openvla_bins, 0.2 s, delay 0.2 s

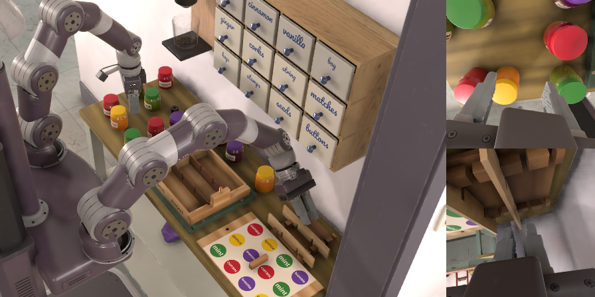R 232 186 1654, 42 90 10, 81 -42 41, 19. L -284 -145 1924, -4 71 70, 27 68 -68, 65. Base. Camera 1357, 4 -72 -70

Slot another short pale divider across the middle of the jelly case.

124 139 134 126 128 130 50 128 128 128 128 128 128 176 128 128 128
